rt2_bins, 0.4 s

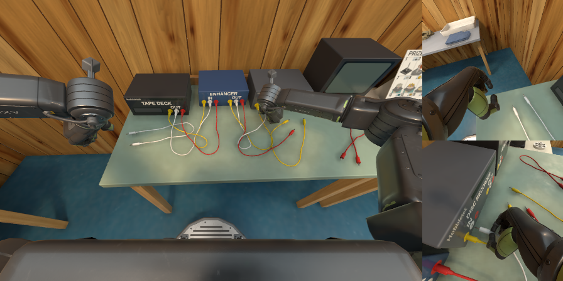R 603 -251 839, 49 22 -85, -1 -97 -26, 0, tips 18 36 107, 19 53 108, 7 43 67, -10 41 60, -21 40 54. L 385 339 979, 39 7 -92, 19 -98 0, 7, tips 17 -31 106, 18 -63 108, 6 -44 74, -10 -40 66, -22 -39 60. Base. Head 0 54. Camera 96 1 1328, 59 0 -81, 0 -100 0

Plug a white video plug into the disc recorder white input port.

0 133 128 128 128 128 126 255 128 128 128 128 128 128 128 128 128 128 128 128 128 128 128 128 128 128 128 128 128 237 128 128 128 128 128 128 128 128 128 128 128 128 128 128 128 128 128 128 128 128
